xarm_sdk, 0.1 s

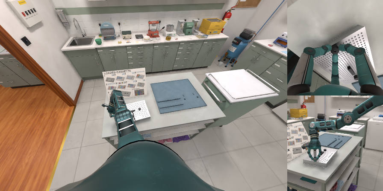R 513 255 57, 5 -5 -100, 72 -69 7, 23, tips 0 -20 152, 17 10 152, -17 10 152. Base. Camera 106 3 840, 63 2 -78, 3 -100 0
arm.set_servo_cartesian([513.5, 254.6, 57.3, 175.8, 0.1, 46.2])
arm.set_gripper_position(132)
arm.move_thumb(0.0, -19.7, 152.1)
arm.move_index(17.3, 10.0, 152.2)
arm.move_middle(-17.1, 9.9, 152.5)
base.move(0.0, 0.0, 0.0)

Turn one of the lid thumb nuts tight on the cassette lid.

arm.set_servo_cartesian([513.8, 254.7, 56.7, 175.8, 0.0, 32.7])
arm.set_gripper_position(35)
arm.move_thumb(0.0, -18.4, 152.1)
arm.move_index(13.9, 8.3, 152.2)
arm.move_middle(-13.8, 8.3, 152.4)
